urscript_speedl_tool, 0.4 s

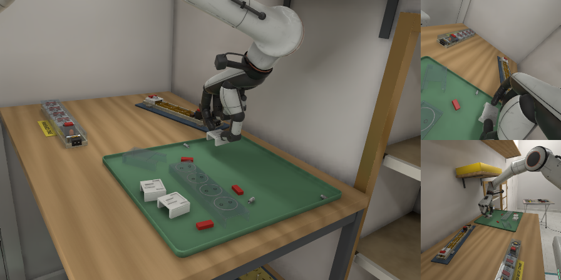R 43 313 781, -1 100 0, -51 -1 86, 21, tips 24 37 155, 24 96 157, 9 63 93, -14 59 83, -31 57 76. Camera 365, 3 38 92, 100 -8 0

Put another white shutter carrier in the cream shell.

speedl(in_tool([-0.006, 0.067, -0.001, 0.00, 0.03, 0.39]), a=5)
rq_move(244)
set_thumb([0.000, 0.005, -0.003])
set_index([0.002, -0.009, -0.003])
set_middle([0.000, 0.003, -0.007])
set_ring([0.001, 0.003, -0.004])
set_little([-0.001, 0.002, -0.006])
